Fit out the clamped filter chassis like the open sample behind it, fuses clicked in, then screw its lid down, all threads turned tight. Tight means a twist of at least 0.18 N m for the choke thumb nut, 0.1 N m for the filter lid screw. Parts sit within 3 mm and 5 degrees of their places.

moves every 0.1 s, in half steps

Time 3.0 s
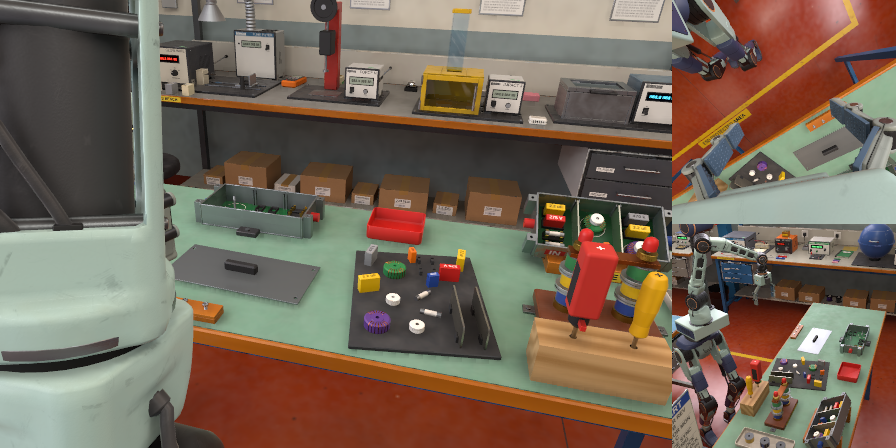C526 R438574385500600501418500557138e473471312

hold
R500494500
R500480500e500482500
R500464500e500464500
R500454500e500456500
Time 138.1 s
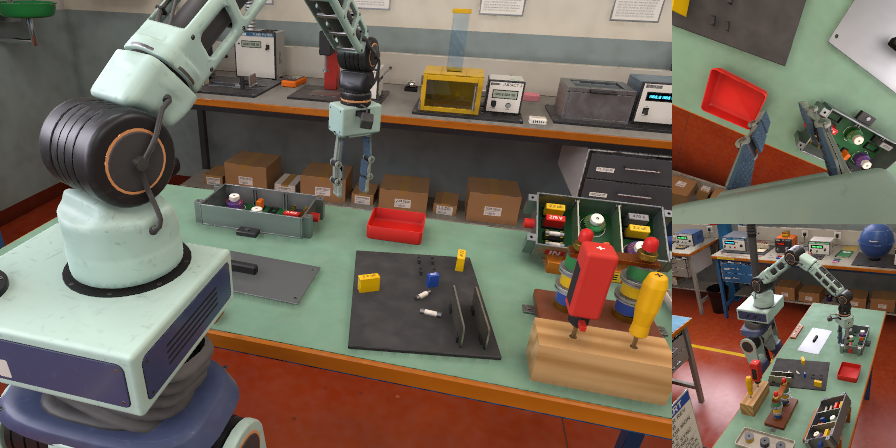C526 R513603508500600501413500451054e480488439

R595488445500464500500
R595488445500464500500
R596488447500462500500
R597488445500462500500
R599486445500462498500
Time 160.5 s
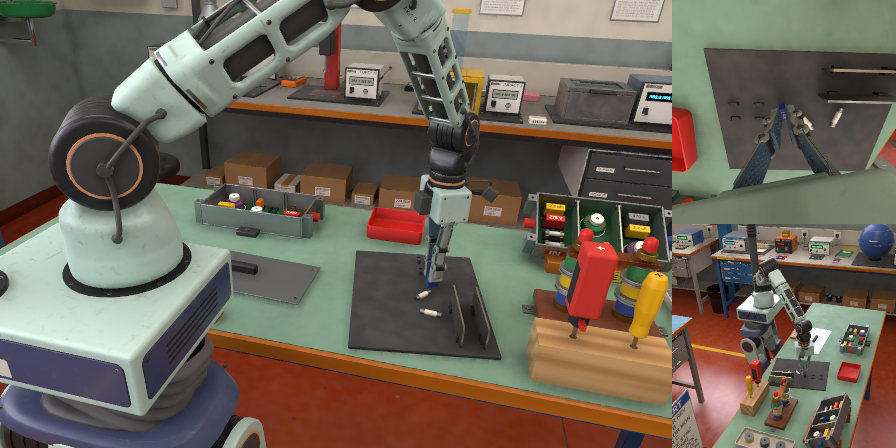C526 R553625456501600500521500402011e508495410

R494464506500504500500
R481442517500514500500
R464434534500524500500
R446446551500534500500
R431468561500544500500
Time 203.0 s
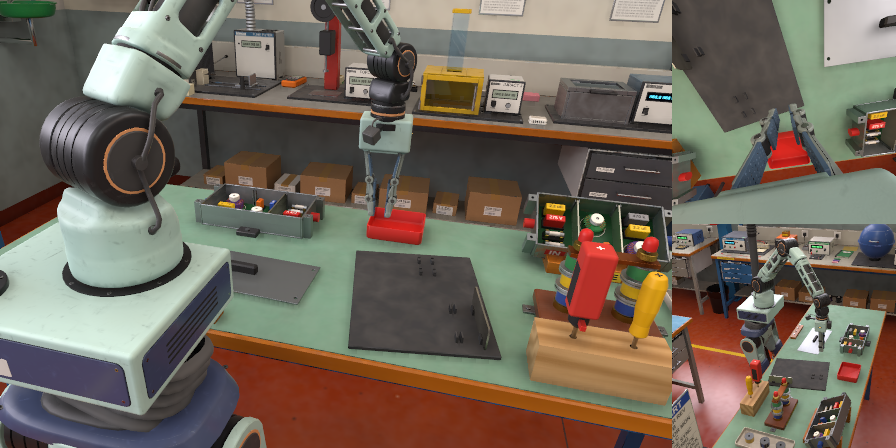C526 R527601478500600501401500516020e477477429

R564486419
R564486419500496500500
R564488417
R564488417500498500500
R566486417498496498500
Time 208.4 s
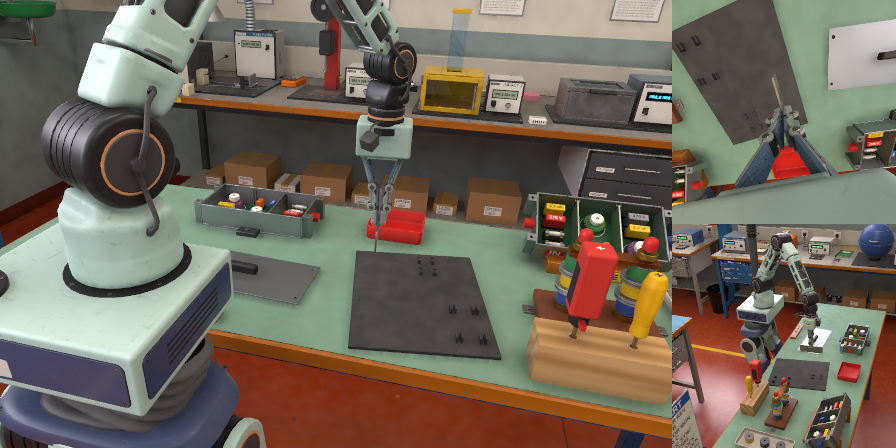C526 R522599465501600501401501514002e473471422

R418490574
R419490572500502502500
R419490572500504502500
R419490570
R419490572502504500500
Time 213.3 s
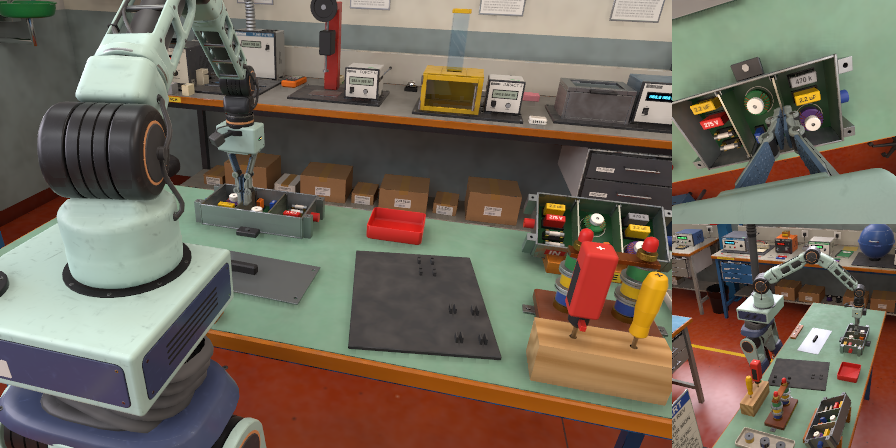C526 R448622532500600501403500525002e440500462

hold
hold
hold
hold
R500484500
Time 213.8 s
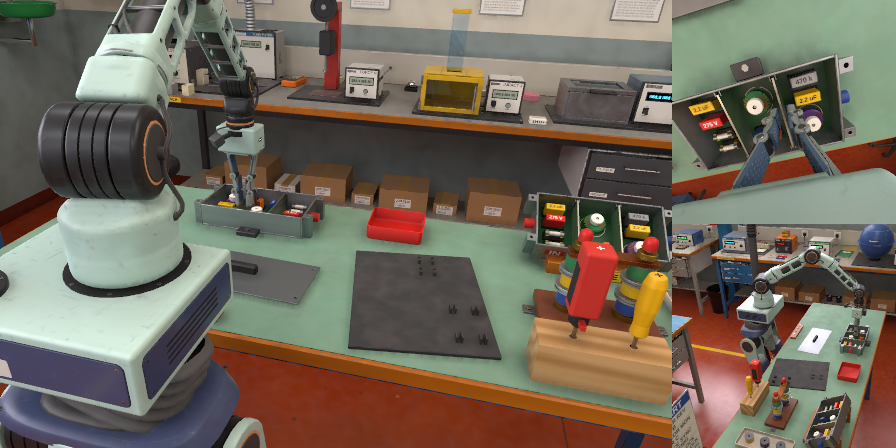C526 R448622532500600501403500525014e440500462

R502464498500498500500
R503438486500490500500
R504424468500478500500
R507434444500464500500
R510450423500448500516
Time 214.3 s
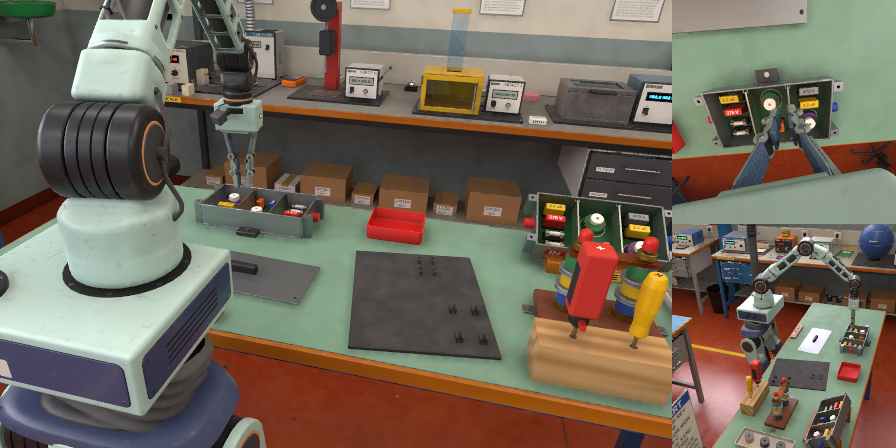C526 R449606523501600502400500504014e441487453

R511470407498438500500
R513480397498432500500
R515486391498428500500
R515488393498428500500
R513488393498428500500
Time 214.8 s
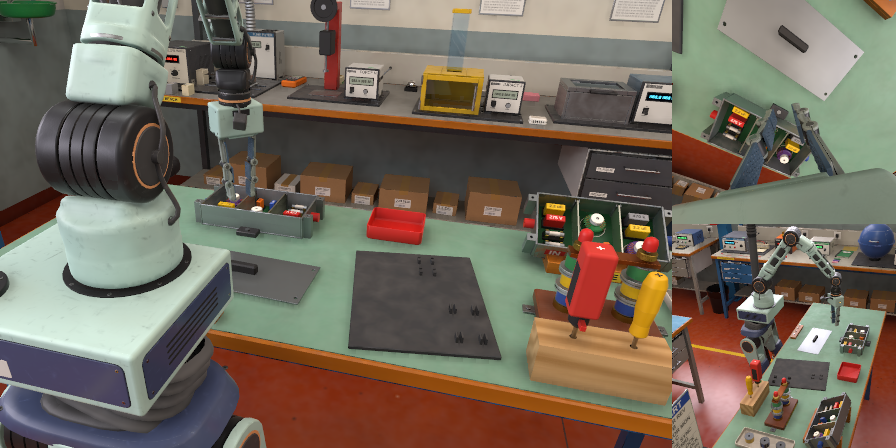C526 R453601495500600502418501442030e448471434

R513490393498428500500
R513498399498432500500
R513514407496436500500
R510538423496446500500
R507556442498460500500
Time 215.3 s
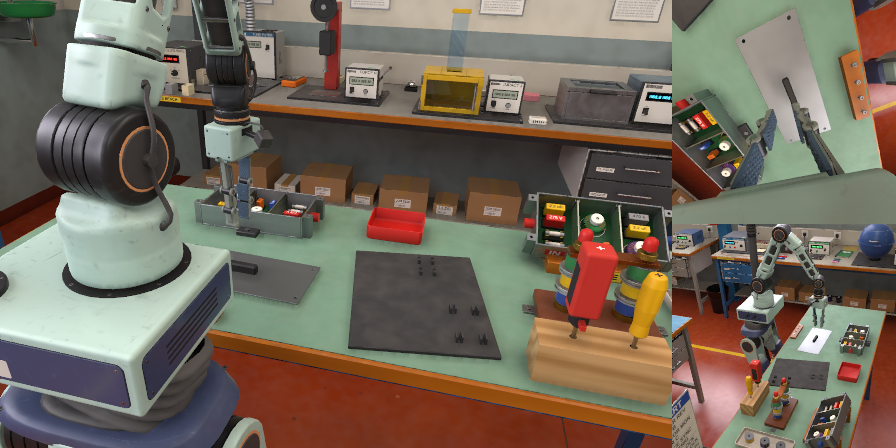C526 R456606470500600501463501407030e452463420

R504560462498474500500
R501552482498488500500
R500538494
R500524498500500500500
R502510500
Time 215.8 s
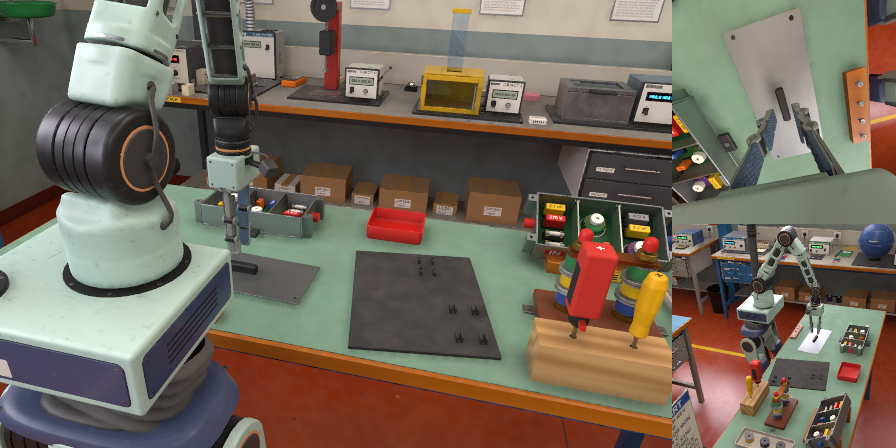C526 R456617467500600500471500404030e455468428

hold
hold
hold
R498512502
R498528504
R500540504
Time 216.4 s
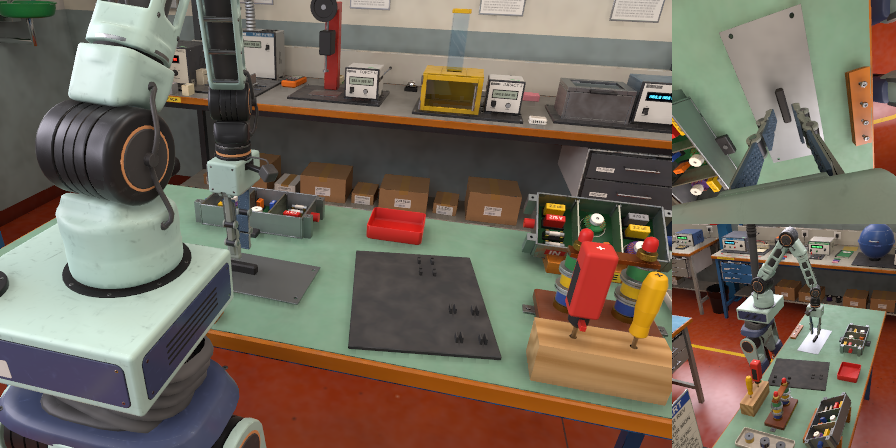C526 R456619467500600500471500404030e456470431

R500546502
R500538500
R500524500
R500510500
hold
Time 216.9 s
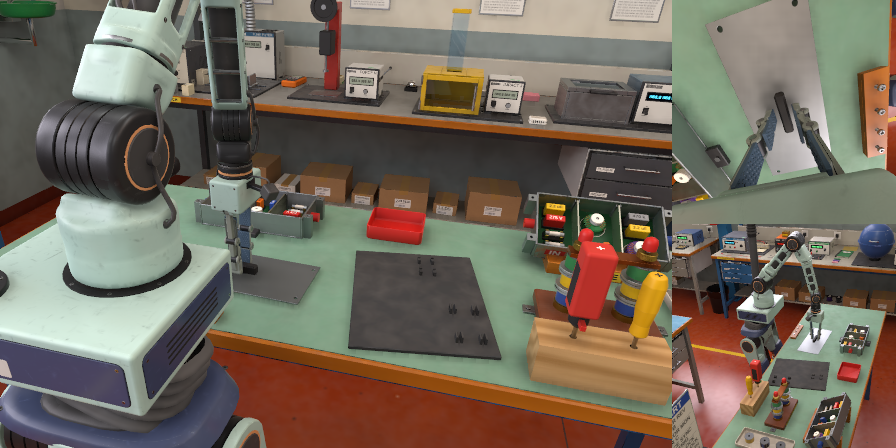C526 R457628467500600500471500404030e456475438

hold
R500500500500500500470
hold
hold
hold
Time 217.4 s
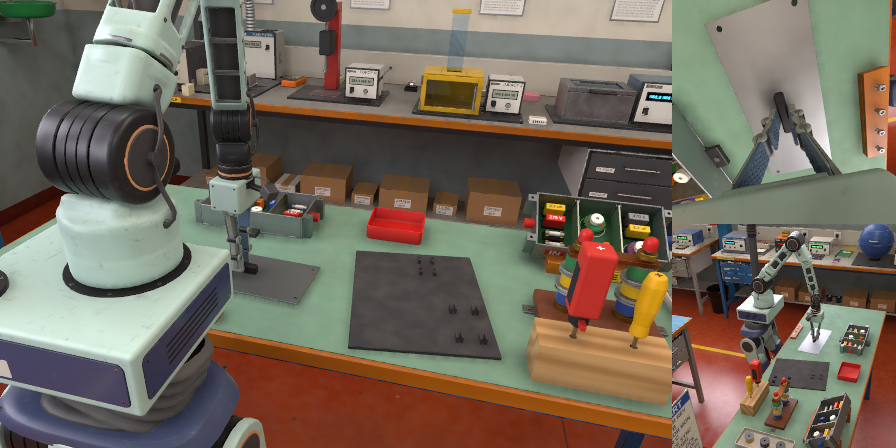C526 R456628467500600500471500404016e456475438

hold
hold
hold
hold
R500484502
R500464508e493476472
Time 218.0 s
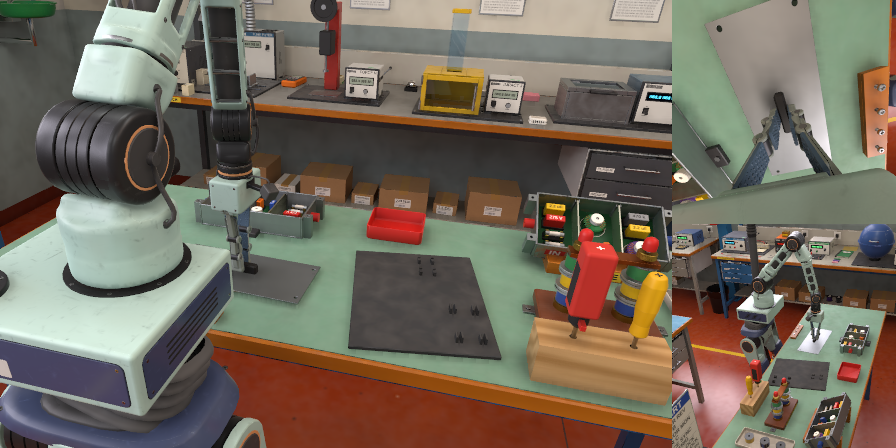C526 R456627467500600500471500404015e456475437

R499440524
R500422544500498500500
R499420568
R500428582
R498434590502498500500
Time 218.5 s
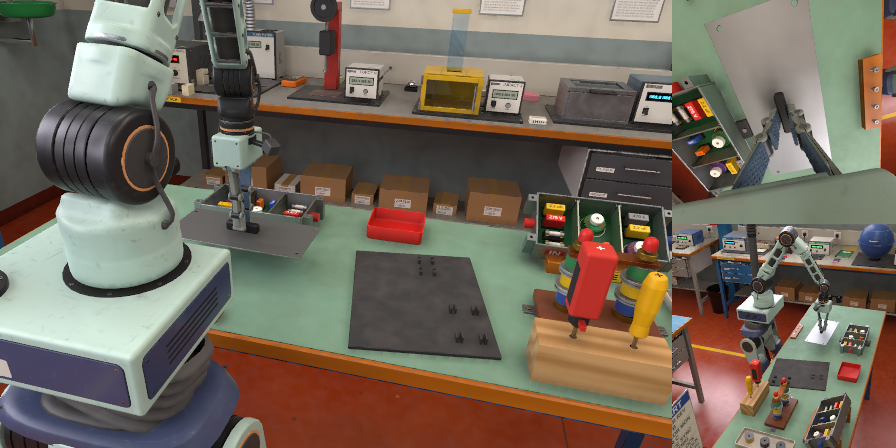C526 R456609481500600499472499404015e455469429

R498434592502496500500
R500440588
R500448588
R499470594502498500500
R498500590
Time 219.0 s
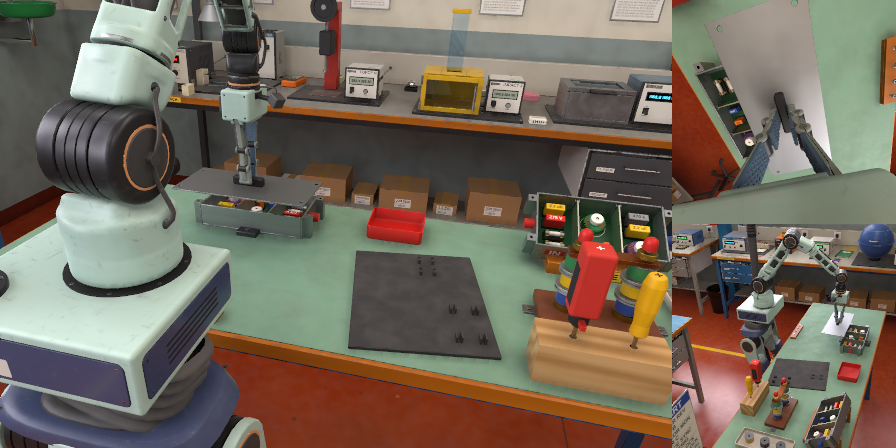C526 R456595503500600499474499404015e455473436

R500530582502498500500
R499548568
R500556542
R499550522
R500534508
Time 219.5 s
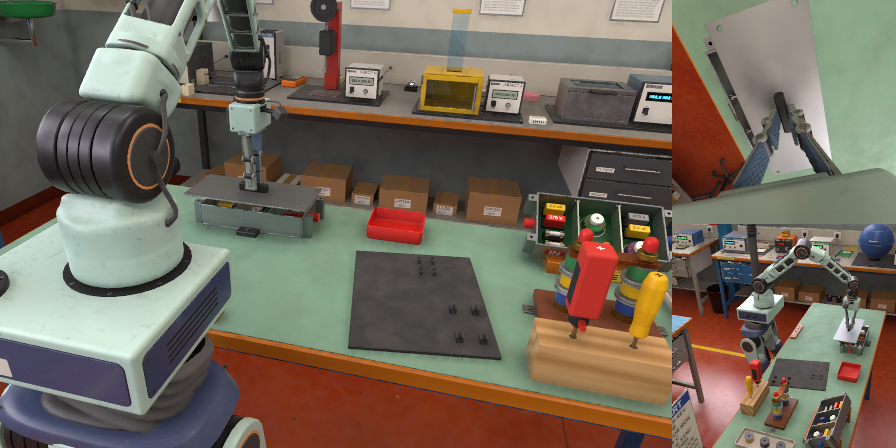C526 R456607521500600499475499403015e456486450

R500520502
hold
R500500498
hold
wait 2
R502498506
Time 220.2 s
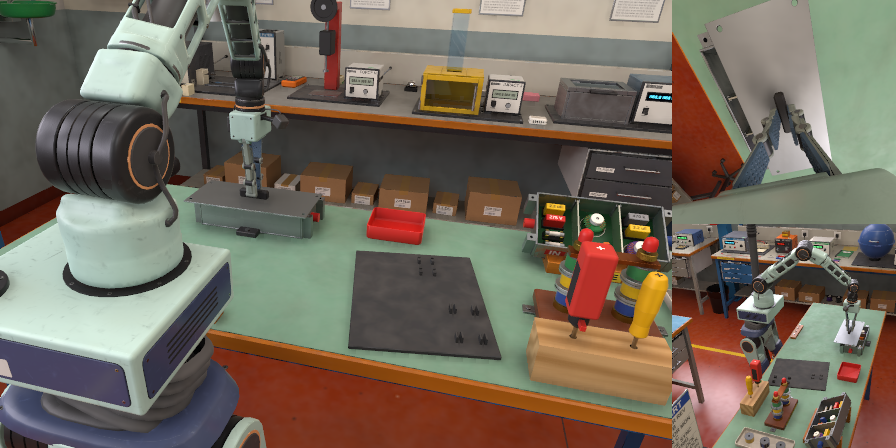C526 R456611521500600500475500403015e456488451

R505498514
R507500522
R507500526502498500500
R505500526
R505502522502500500500
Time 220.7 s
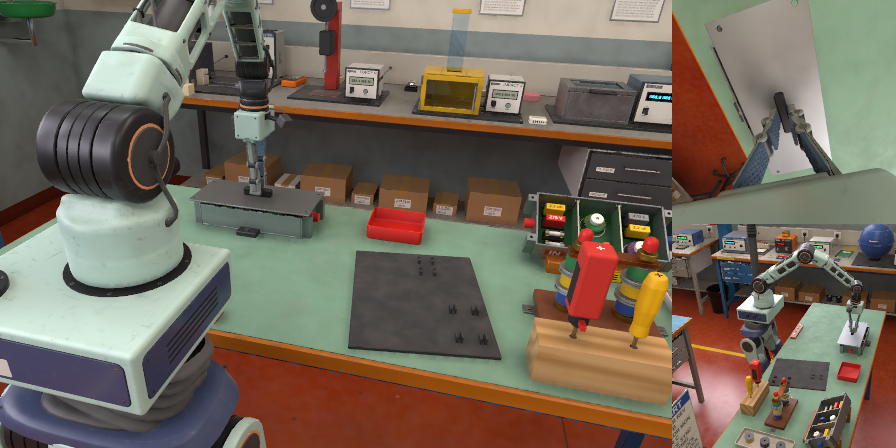C526 R458611526500600500476500403015e457492454

R505508518
R503514512
R500514506
R500510500
R500504498
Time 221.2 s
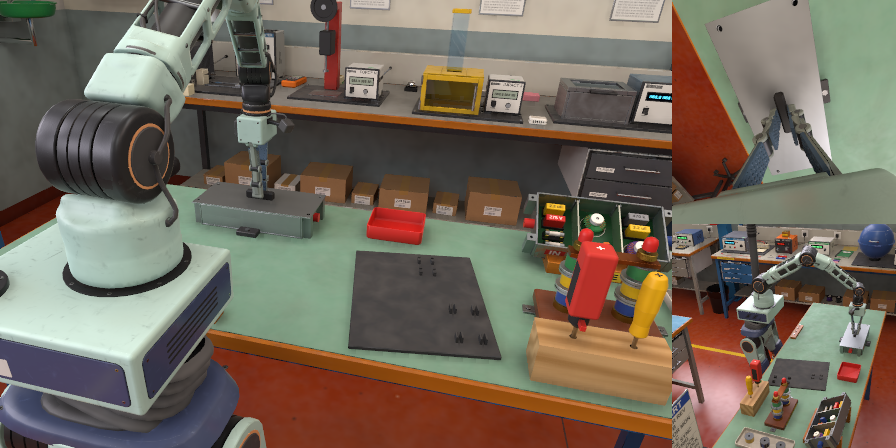C526 R458615530500600501476501403015e458496457

hold
hold
R500506498500500500510
hold
hold
hold
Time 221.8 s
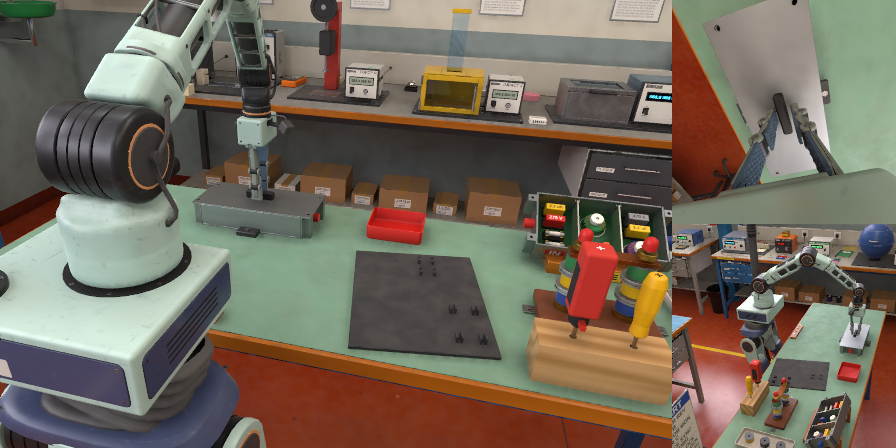C526 R458616529500600501476501403026e458496457

hold
hold
R500488502
R500474500
R500462500
R500458500
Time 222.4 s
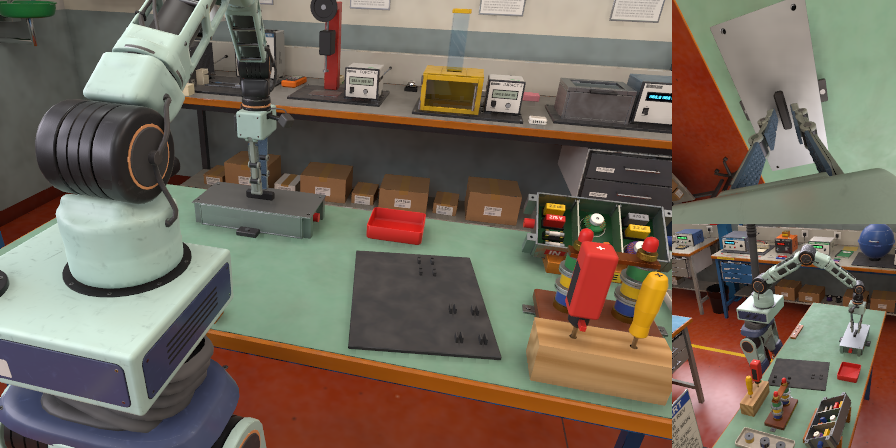C526 R458612529500600501476501403026e457493455

R500464502
R500476500
R500490500
hold
hold
B499500500
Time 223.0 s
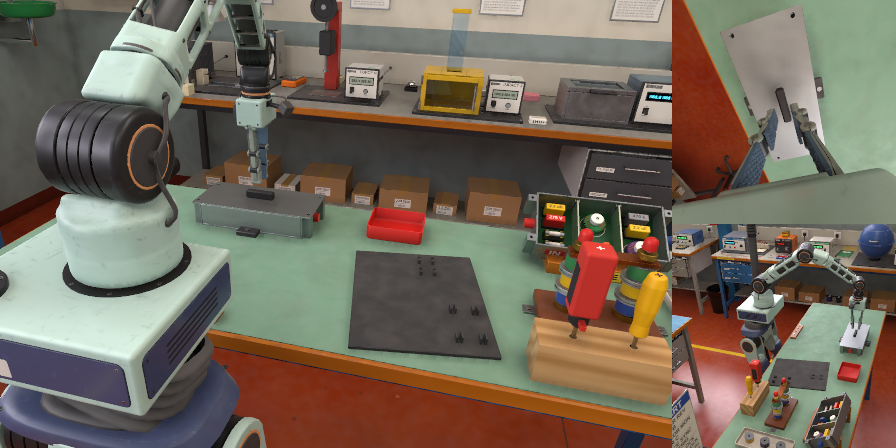C526 R458605530500600501475501403026e457491453

B493505500
B482513499
B473520498
B471522498
B476518499
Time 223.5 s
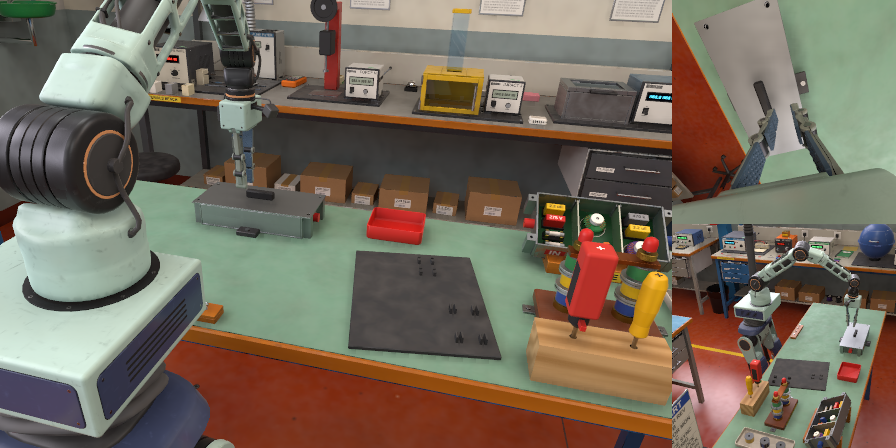C526 R451605523500600501475501403026e448491445

B486510500
hold
hold
hold
hold
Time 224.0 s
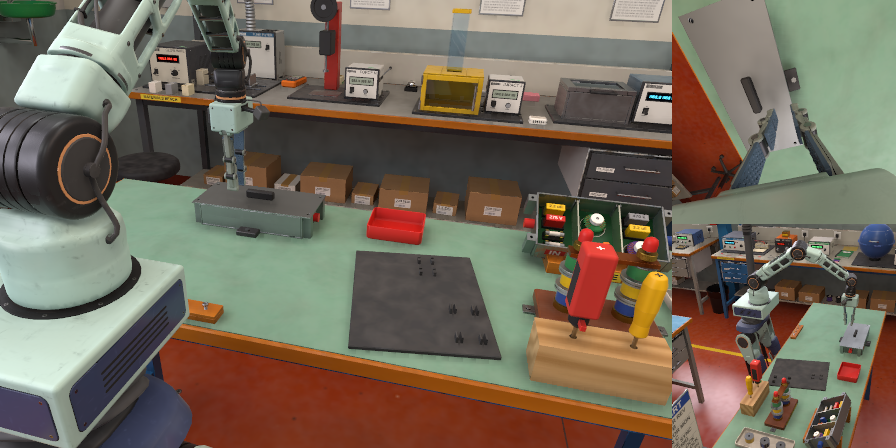C526 R447605519500600501475501403026e445491443

hold
hold
R497500486498494500500
R492498466496486502500
R487494441494474504500
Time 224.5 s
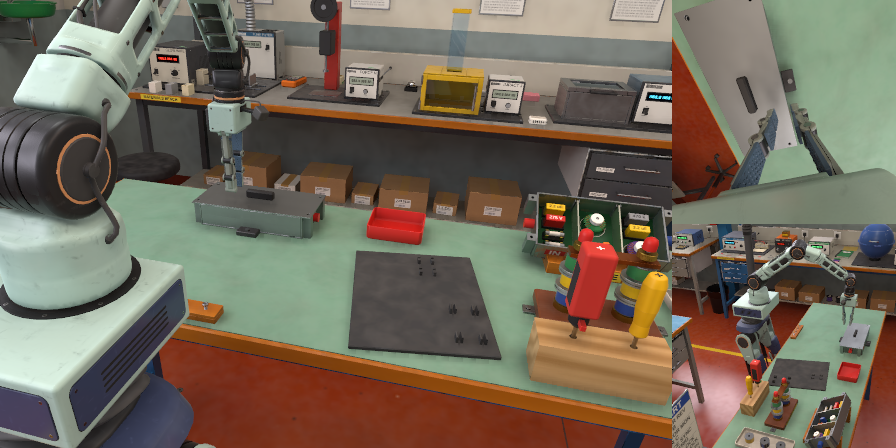C526 R446605517500600500478500402026e445489441

R484494419492462506500
R479492403492456508500
R479492399490456509500
R479492399490454509500
R479494399491454511500
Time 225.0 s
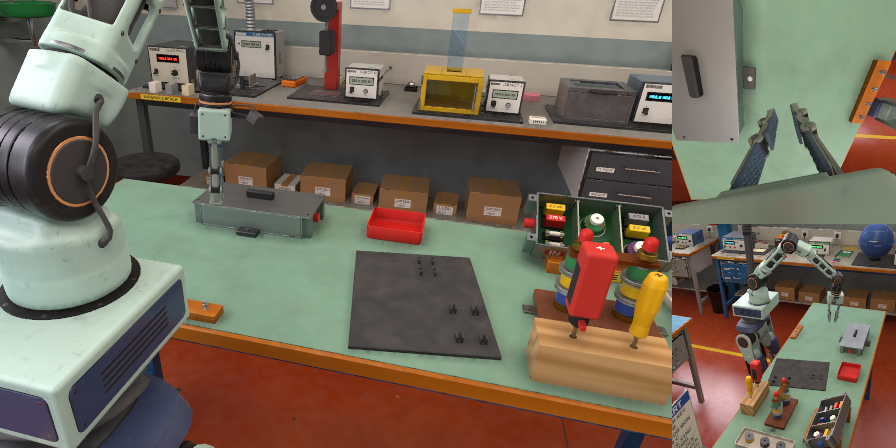C526 R441604493495600492515493401026e449478429

R479494397491454513500
R479492399491456513500
R477492399491456513500
R477492399491454515500
R479494399493456516500
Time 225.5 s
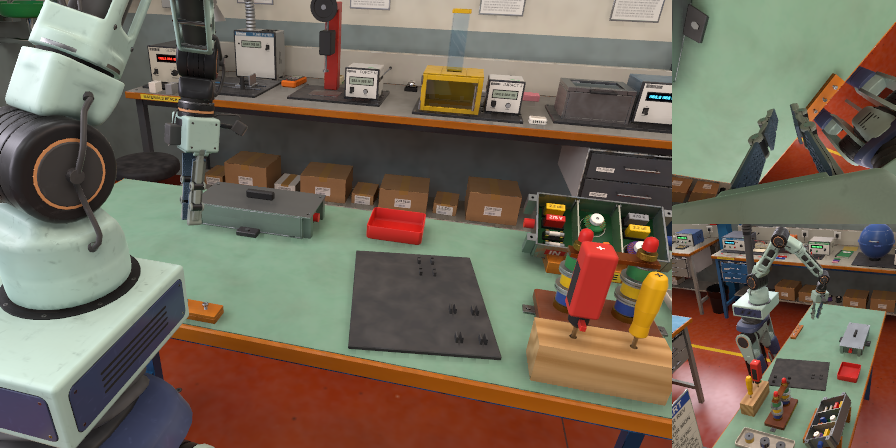C526 R434602463490598482559491419026e452470416

R479496399493456516500
R479508405493458516500
R481522415495464514500
R486542433497472512500
R489556448497478510500
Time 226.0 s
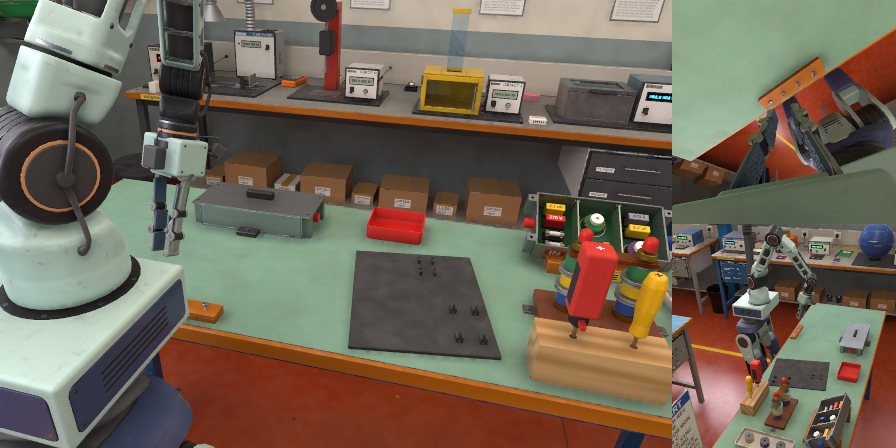C526 R429606439485595473584497445026e455468410

R493556472496488506500
R495548488498494502500
R498534496
R500520498
R502508500
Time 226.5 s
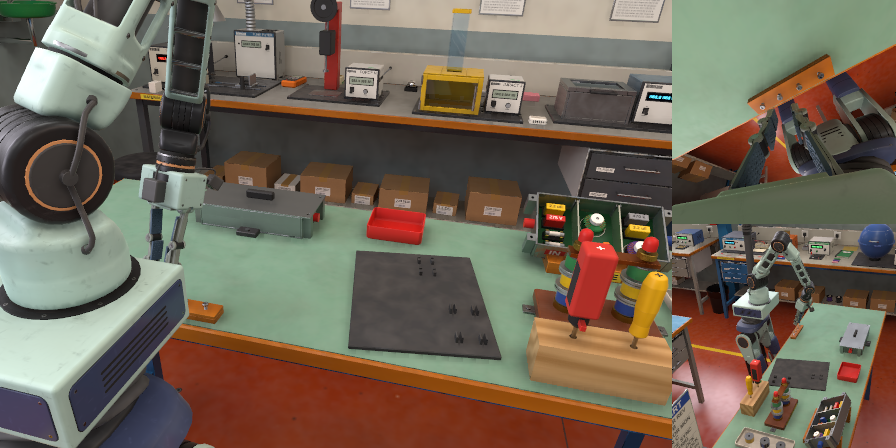C526 R428618435484594471587499451026e459475419

hold
hold
hold
R498508502502500500500
R496518502
